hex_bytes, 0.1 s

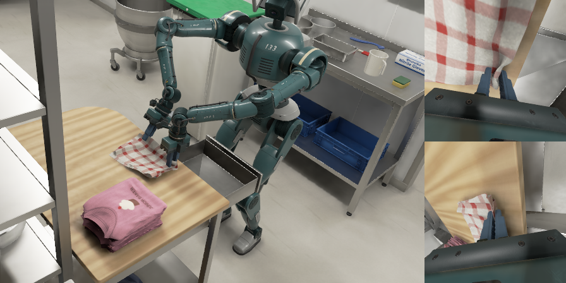R -124 1066 1461, -40 82 -40, 60 57 56, 3. L -8 1077 1332, -7 100 -6, 72 9 69, 18. Base. Camera 1892, 8 58 81, 99 -14 0

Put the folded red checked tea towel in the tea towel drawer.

800800800800800800FFF8007F3801800800800E61800800800
